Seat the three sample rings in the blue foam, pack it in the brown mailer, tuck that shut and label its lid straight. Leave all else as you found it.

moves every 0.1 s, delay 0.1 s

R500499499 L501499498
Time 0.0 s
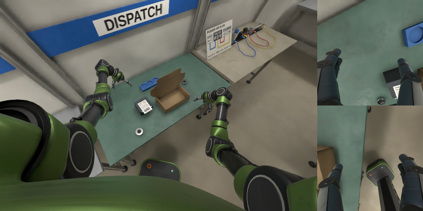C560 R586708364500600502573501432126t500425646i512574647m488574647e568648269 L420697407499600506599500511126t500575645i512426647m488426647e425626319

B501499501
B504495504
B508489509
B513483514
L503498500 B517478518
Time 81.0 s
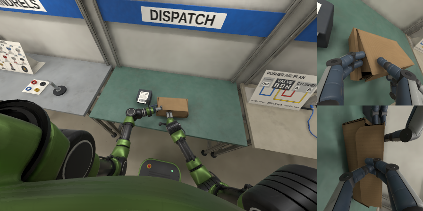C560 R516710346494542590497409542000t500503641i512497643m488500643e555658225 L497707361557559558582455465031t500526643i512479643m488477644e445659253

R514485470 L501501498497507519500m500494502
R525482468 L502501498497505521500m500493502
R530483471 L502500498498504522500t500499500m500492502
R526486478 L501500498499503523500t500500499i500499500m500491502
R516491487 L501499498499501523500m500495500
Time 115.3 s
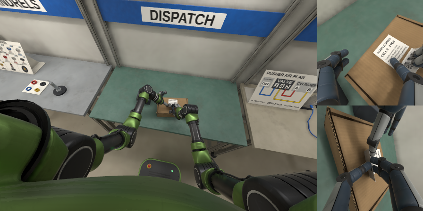C560 R527706361473560576519426565000t500492645i512508646m488508647e552658244 L513709381551572547552518417096t500556646i512443647m488443647e454651287

R501472511t500502498i500502500m500502500
R501468510t500504497i500504500m500504500 Lt500506500
R500466508t500497496i500513500m500513500
R499465507t500490495i500520500m500520500 Lt500506500
R501475504t500488495i500520500m500520500 Lt500504500
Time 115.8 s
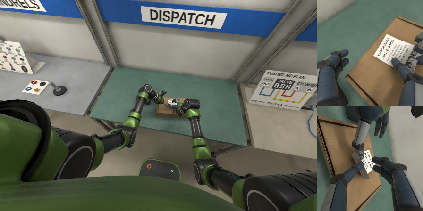C560 R527696364473560575519426565034t500468647i512519647m488519647e552657247 L513708381552572546552517416100t500560645i512443647m488443647e454651287

Rt500495495
R501493500t500503496 Lt500501500
Rt500509497
Rt500513498 Lt500498500
Rt500510500
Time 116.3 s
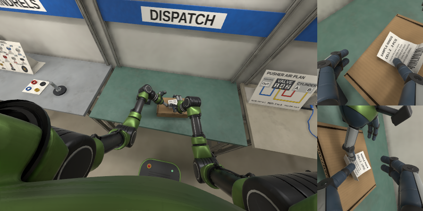C560 R527692365473559576519426564051t500464642i512533646m488533647e552657249 L512709381551572546552517416103t500563645i512443647m488443647e454651287

Rt500504503 Lt500497501
Rt500501503 Lt500497501
R501502501t500500502 Lt500496502
R501502501
Lt500495502
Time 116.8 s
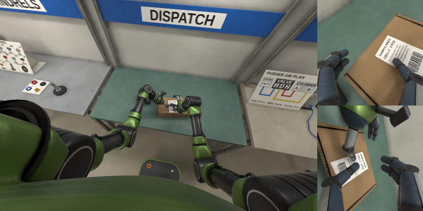C560 R528693366473559576519426565050t500466645i512533646m488533647e552657249 L512709381551572546552517416102t500562645i512443647m488443647e454651287

R501501500
Lt500495501
Lt500494501
hold
L500508501
L499508502t500494502
L499507504t500493502
L499507505
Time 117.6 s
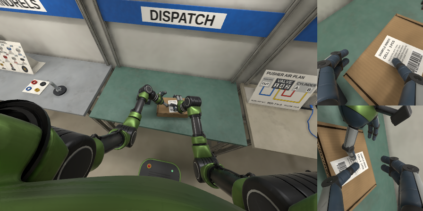C560 R528693366473559576519426565050t500466645i512533646m488533647e552657250 L513709381552573546551517416102t500562645i512443647m488443647e454651288

R500500500 L499507506
L498508506t500491502
L498507505
Lt500490502
Lt500489502
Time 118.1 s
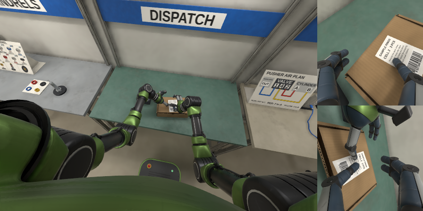C560 R528693366473559576519426565050t500466645i512533646m488533647e552657250 L512709383552573545551516416103t500563645i512443647m488443647e454650290

Lt500488502
hold
Lt500487502
Rt500498500i500502500m500503500 Lt500486502
R506495498501500500500 L501501502t500486502
R515488495503500501500t500497500i500503500 L503492503t500486502
R528480490506500502500t500495500i500505500m500505500 L509488512
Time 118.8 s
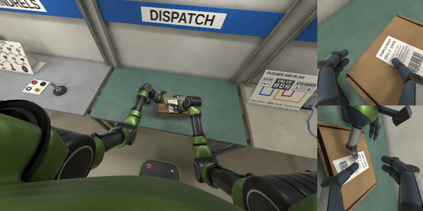C560 R529692365473559576519426564053t500464645i512534646m488535647e552657248 L513709383551573546551517416094t500554646i512443647m488443647e454650290

R538474485508500503500t500497500i500503500m500502500 L514487522
R545470481510500504500t500492500i500508500m500508500 L516492525t500506499
R549469480511500504500t500498500i500503500m500502500 L514501523t500510499
R550469481511500504500t500491500i500509500m500509500 L509508513
R549470482511500504500t500498500i500502500m500502500 L504512503
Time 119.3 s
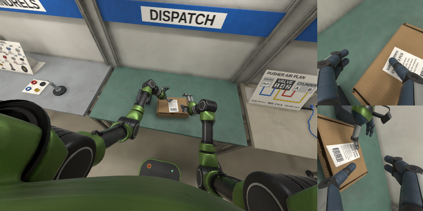C560 R549679357470545584524418553070t500456645i512543647m488543647e554658238 L518707391549573548551520417098t500557646i512443647m488443647e458645298

R545473483511500503500t500491500i500509500m500509500 L501511491
R540476485510500503500m500507500 L500509481t500502500
R528483489 L501510473t500503499
R516490494 L501511470t500506499
L500511475t500508499
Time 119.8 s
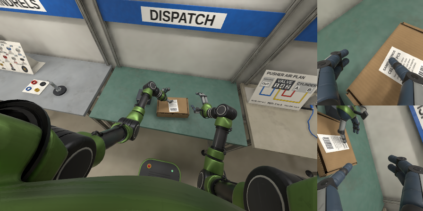C560 R562671353468536588526414544084t500449645i512550647m488550647e554658234 L519708386550572548552519417092t500552646i512443647m488443647e457648293

Lt500511499
Lt500513498
L499510494501501503500t500514498
Lt500516498
Lt500517497
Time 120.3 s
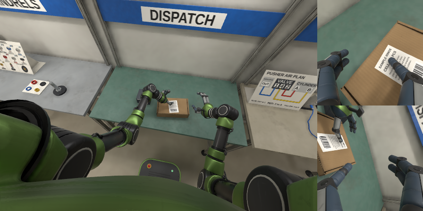C560 R562671353468536588526414544084t500449645i512550647m488550647e555659234 L519708384551571548552519417093t500552646i512443647m488443647e457649290

Lt500518497
Lt500518496
R500498500
Lt500514497
R500498500
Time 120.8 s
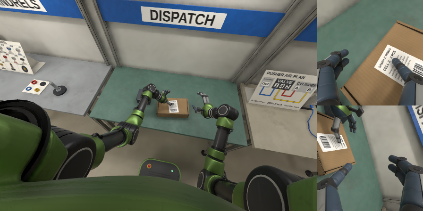C560 R562671353468536588526414544084t500449645i512550647m488550647e555658234 L519708384551572548552519417101t500561645i512443647m488443647e457649290

hold
hold
L501510482t500510498
L501511471t500509498
L502511461
L501511458t500507499
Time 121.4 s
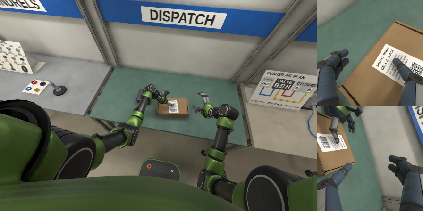C560 R562670353468536588526414544084t500449645i512550647m488550647e555658234 L519709379551572548552518417103t500562645i512443647m488443647e455652285

L501511458
L501511460t500506499
L500511470t500506499
Lt500505499
hold
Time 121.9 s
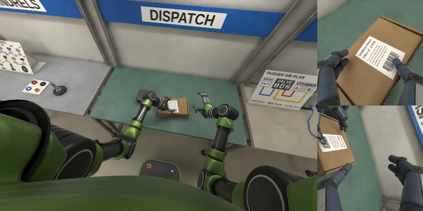C560 R562670353468536588526414544084t500449645i512550647m488550647e555659234 L520709366551571548553518417101t500561645i512443647m488443647e453656274

hold
Lt500506499
hold
L497504494
L494494494
L484483492503501503500
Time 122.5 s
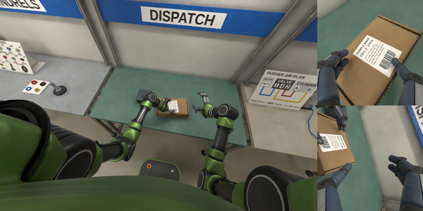C560 R562670353468536588526414544084t500449645i512550647m488550647e554658234 L519709364550572547552519417104t500563645i512443647m488443647e452656272

L470473491505500500500t500503499
L456469488505500498500t500497500
L447471485505500496500t500495501
L443473485505500496500t500495501
L442474485505500496500
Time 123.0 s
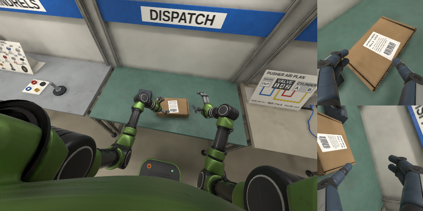C560 R562670353468536588526414544084t500449645i512550647m488550647e554658234 L503698360552568552553522418101t500561645i512443647m488443647e447658262

L446475487505500496500
L451478488504500496500
L463483490503500497500
L477490494
hold
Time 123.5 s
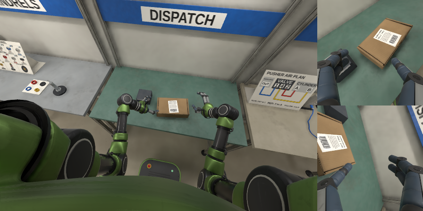C560 R562670353468536588526414544084t500449645i512550647m488550647e555658234 L485690356556562555554524419100t500559646i512443647m488443647e445659254

hold
hold
hold
hold
hold
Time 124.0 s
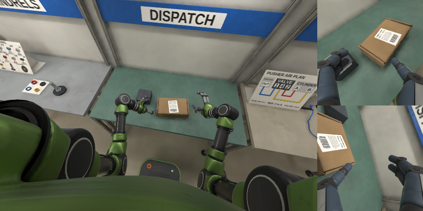C560 R562670353468536588526414544084t500449645i512550647m488550647e554658234 L484689356555562555554524419100t500559646i512443647m488443647e444659254

hold
hold
hold
hold
hold
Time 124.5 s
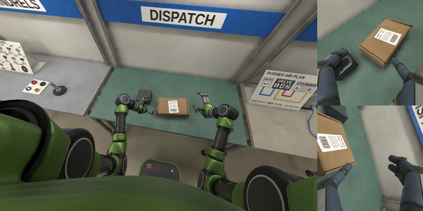C560 R562670353468536588526414544084t500449645i512550647m488550647e555658234 L484689356555562555554524419100t500559646i512443647m488443647e444659254

done
